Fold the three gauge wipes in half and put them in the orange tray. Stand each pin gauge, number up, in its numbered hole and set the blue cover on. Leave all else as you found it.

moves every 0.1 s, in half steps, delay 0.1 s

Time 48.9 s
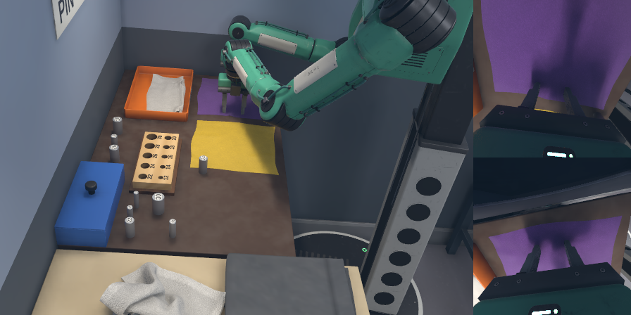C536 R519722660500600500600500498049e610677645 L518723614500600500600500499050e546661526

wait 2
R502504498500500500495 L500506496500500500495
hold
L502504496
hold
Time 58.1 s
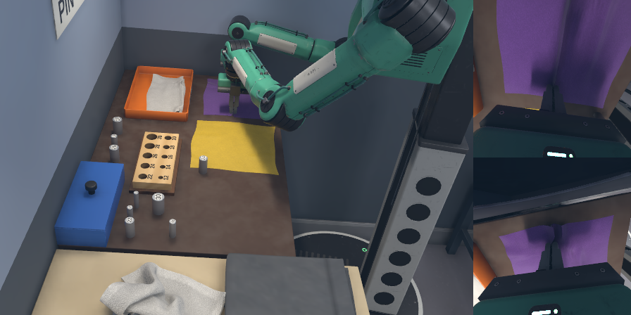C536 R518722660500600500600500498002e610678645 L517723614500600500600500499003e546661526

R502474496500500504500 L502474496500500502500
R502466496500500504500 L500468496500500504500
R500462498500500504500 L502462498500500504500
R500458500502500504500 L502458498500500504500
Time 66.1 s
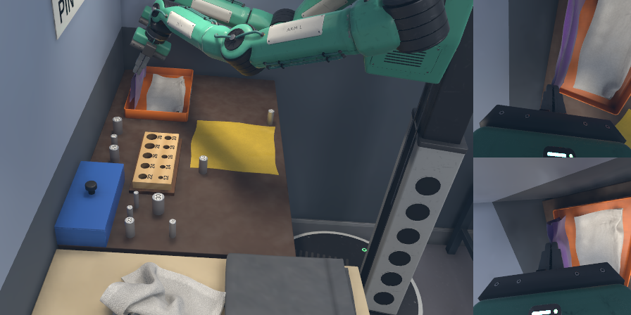C536 R440690654456590500590544499002e556656639 L440691609456590500590544500003e521629535

R514526499 L514526497
R514526497 L514524497
R514524497 L514524497
R516522498 L519522496
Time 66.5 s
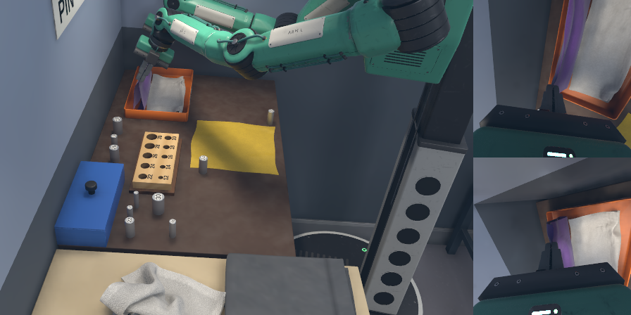C536 R443696654456590500590544499002e559659638 L442697609456590500590544500003e523632536

R518520498 L521520496
R522518496 L522516496
R524516496500500498500 L526516497500500498500
R526516499 L528516497
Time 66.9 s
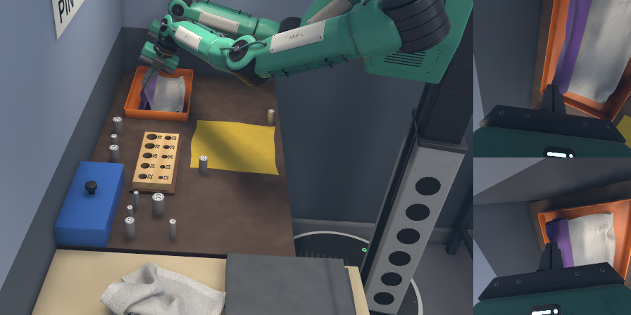C536 R447701654457590500590543499002e563662638 L447702609457590500590543500003e525636534

R526516499500500498500 L526516497500500498500e502508496
R526518497 L524518496
R524516498500500498500e515506508 L522518496500500498500
R524520498 L524518496
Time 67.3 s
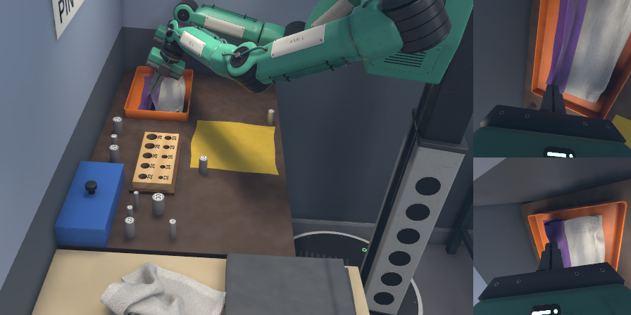C536 R452705654458591500591542499002e567665638 L452706609458591500591542500003e526639532

R522518498 L524518498
R524520496500500498500 L524520498500500498500
R522518498 L522518496
R522518498 L522518498
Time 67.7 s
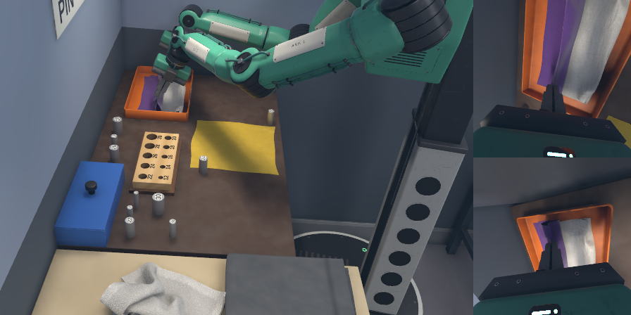C536 R457710654459591500591541499002e572667639 L457711609459591500591541500003e528642531

R522518498 L522520496
R520516498 L522518498
R518516498 L518514498
R514512497 L514512497
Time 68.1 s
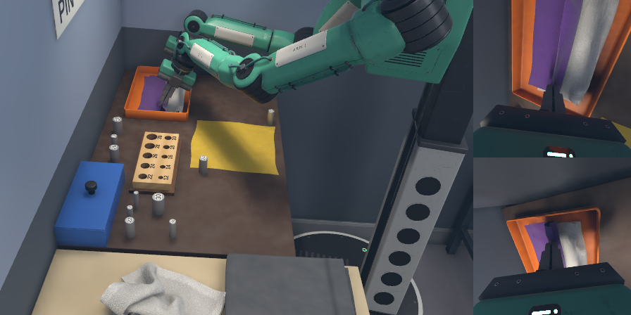C536 R461714654459591500591541499002e576669638 L461715609459591500591541500003e530645530

R510508497 L510510497
R508506497 L508506497
R506502497
hold
